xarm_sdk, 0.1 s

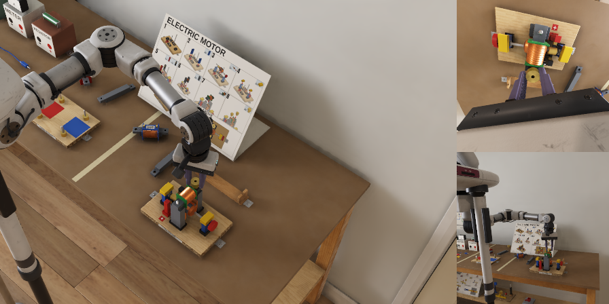R 545 -379 947, 0 0 -100, -39 92 0, 26. Base. Camera -206 -1012 2277, 52 37 -77, 63 -78 5
arm.set_servo_cartesian([544.6, -379.1, 946.8, 180.0, 0.1, -157.2])
arm.set_gripper_position(202)
base.move(0.0, 0.0, 0.0)

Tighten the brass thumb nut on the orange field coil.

arm.set_servo_cartesian([546.3, -378.1, 946.9, 179.8, 0.5, -183.6])
arm.set_gripper_position(1)
